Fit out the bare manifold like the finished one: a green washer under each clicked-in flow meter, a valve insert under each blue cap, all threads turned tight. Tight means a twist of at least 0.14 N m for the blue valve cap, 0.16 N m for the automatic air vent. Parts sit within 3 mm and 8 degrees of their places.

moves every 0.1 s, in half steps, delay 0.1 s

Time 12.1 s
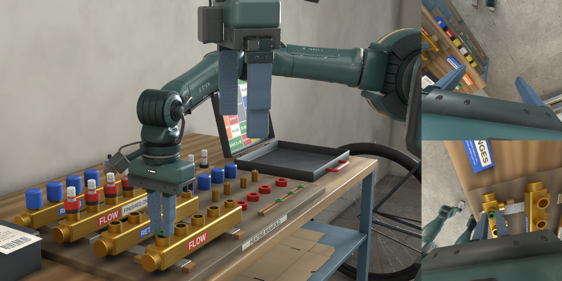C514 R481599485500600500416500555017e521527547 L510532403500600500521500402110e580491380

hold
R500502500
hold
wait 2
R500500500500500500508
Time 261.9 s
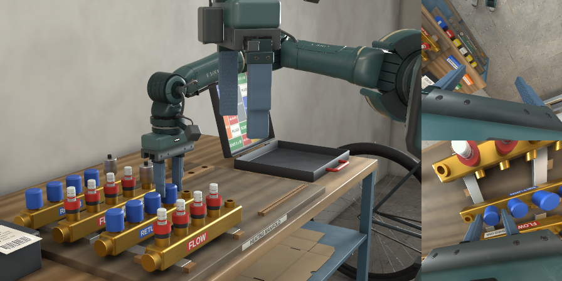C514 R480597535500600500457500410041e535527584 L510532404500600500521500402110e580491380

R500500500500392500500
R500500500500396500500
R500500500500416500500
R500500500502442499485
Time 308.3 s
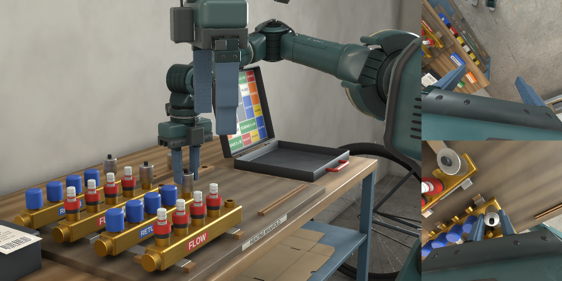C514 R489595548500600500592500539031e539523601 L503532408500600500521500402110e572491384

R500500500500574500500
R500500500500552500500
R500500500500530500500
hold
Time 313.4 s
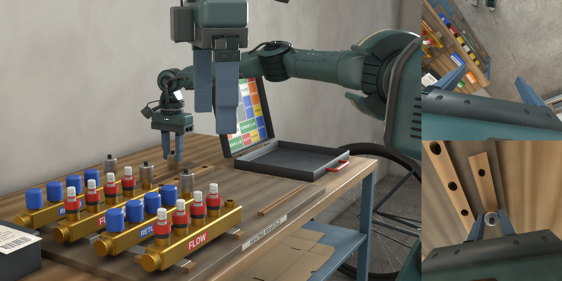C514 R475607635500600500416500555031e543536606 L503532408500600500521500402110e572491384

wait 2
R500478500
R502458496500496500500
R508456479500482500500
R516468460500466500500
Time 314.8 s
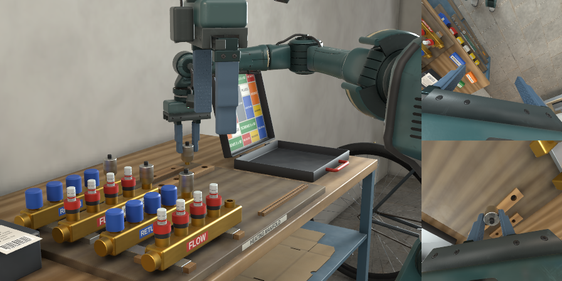C514 R490592595499600501421500439031e562533617 L503532408500600500521500402110e572491384

R536488401499414498500
R534488402499414498500
R535492404499416498500
R534490402499416498500
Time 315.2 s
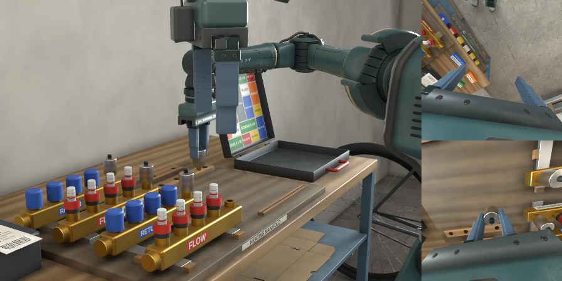C514 R496589576500600500467500406031e560531616 L503532408500600500521500402110e572491384

R534490402500414500500
R533490405500416500500e464474480
R535492404499416498500
R533492405499416498500
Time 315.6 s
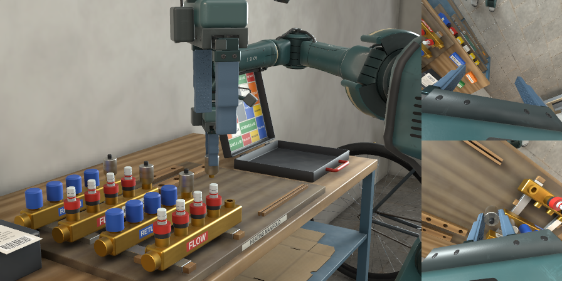C514 R505587552500600500538500408031e551527611 L503532408500600500521500402110e572491384

R531494409500418500500
R527496418500426500500
R522500440500446500500
R513502464499468498500
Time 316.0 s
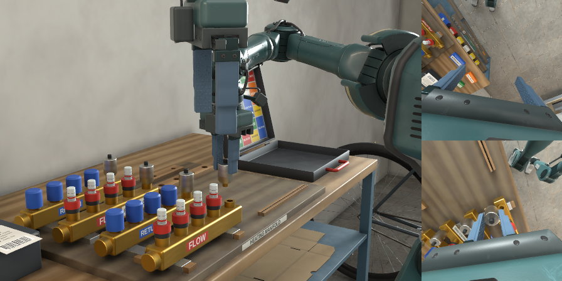C514 R511586536500600501578501438031e541523603 L503532408500600500521500402110e572491384

R505504485
R501504497498498501500
R500504500
R500502500500500500500
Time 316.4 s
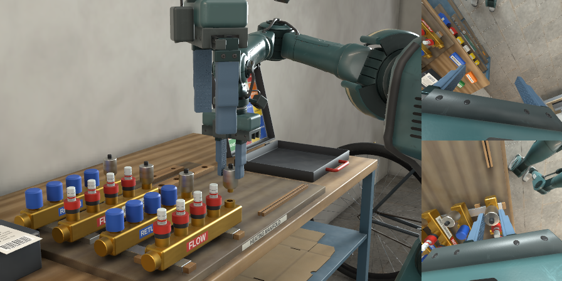C514 R512587533500600500584500446031e540523602 L503532408500600500521500402110e572491384

hold
hold
R498512501
R498522501500502500500
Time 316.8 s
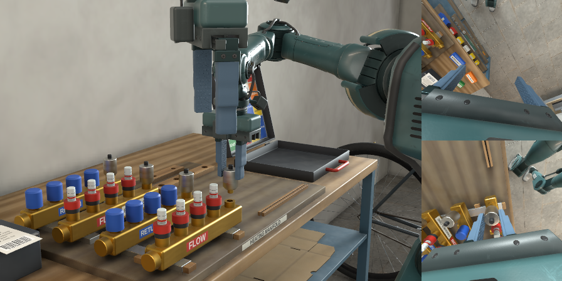C514 R512589533500600500584500446031e540523602 L503532408500600500521500402110e572491384

R498524501500516500500e497502499
R500518500500534500500e498496497
R500510500500560500500
R500504500500584500500
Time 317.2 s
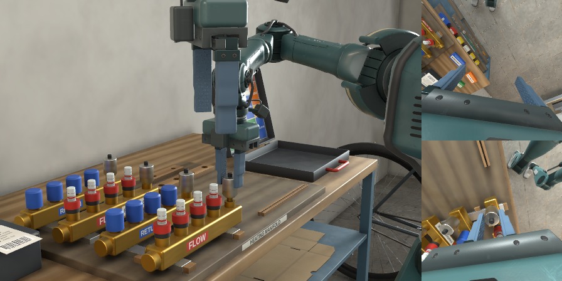C514 R512593533500600500567500426031e539524601 L503532408500600500521500402110e572491384

R498500501500598500500
R500498500500600500500
R500500500501576502500e500494500
R500504500501550502500
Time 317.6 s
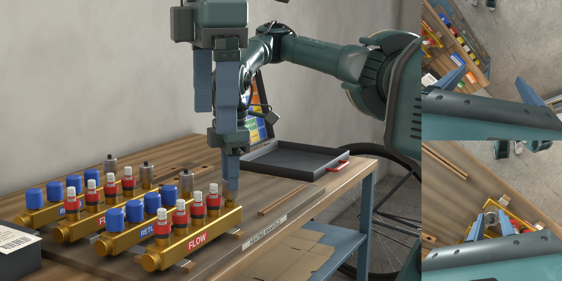C514 R512593533500600500506500400031e539524601 L503532408500600500521500402110e572491384

R498504501500540500500
R501504502500538500500
R501506502500548500500
R501506502500562500500
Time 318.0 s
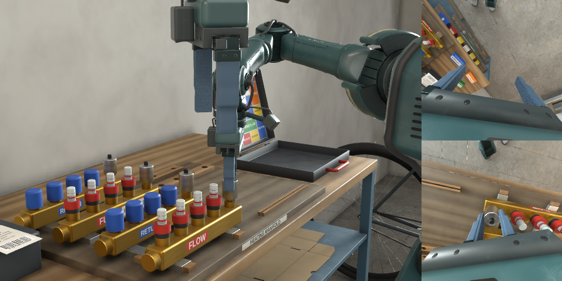C514 R512593533500600500474500404031e539524601 L503532408500600500521500402110e572491384

R501506502498580501500e502494499
R501506502498592501500
R501506502500600500500
R501506502500602500500
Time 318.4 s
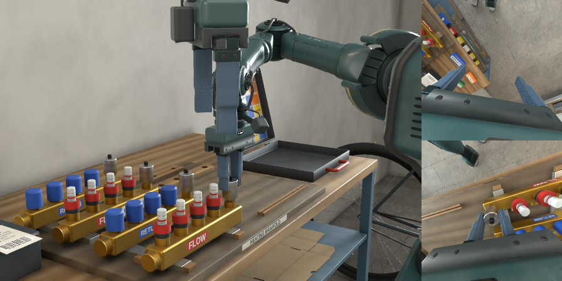C514 R512593533500600500419500441031e539523601 L503532408500600500521500402110e572491384

R501506502500600500500
R501506502500600500500e501500502
R501506502501602502500
R501506502501602502500
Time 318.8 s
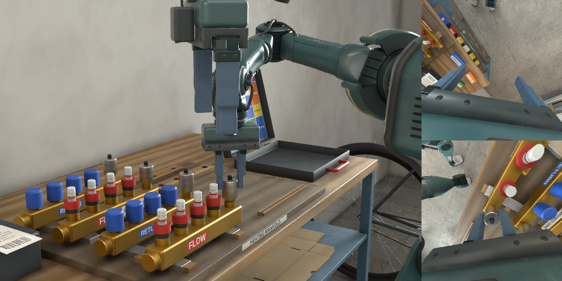C514 R512593533500600500400500503031e539523601 L503532408500600500521500402110e572491384

R501506502500602500500e501498502
R501506502501602502500
R501506502501602502500
R501506502500600500500e501498502
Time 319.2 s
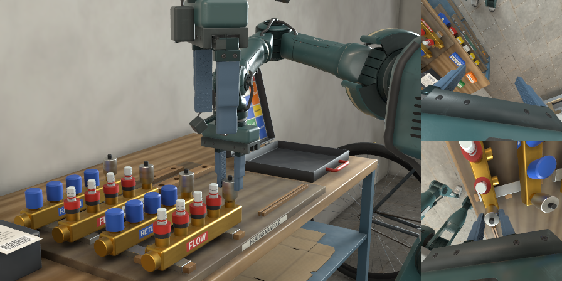C514 R512593533500600500438500578031e539523601 L503532408500600500521500402110e572491384

R501504502501600502500
R500504500501600502500
R500504500500600500500e500498500
R500504500500600500500
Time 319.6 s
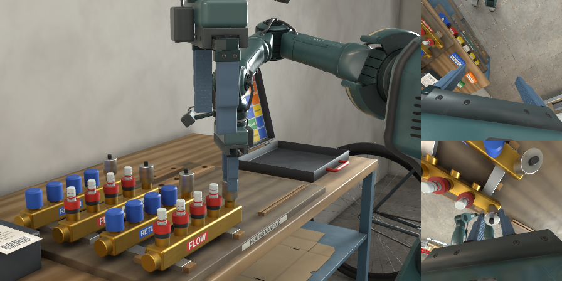C514 R512593533500600500509500600031e539522601 L503532408500600500521500402110e572491384

R501504502501600502500
R501504502501602502500e500496500
R500504500500602500500
R500504500500602500500
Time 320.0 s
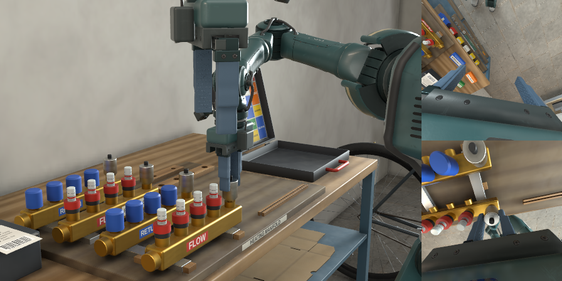C514 R512593533500600500569500573031e539522601 L503532408500600500521500402110e572491384

R500504500500600500500e500498500
R499504503500596500500
R499504503501576502500
R499504503501552502500
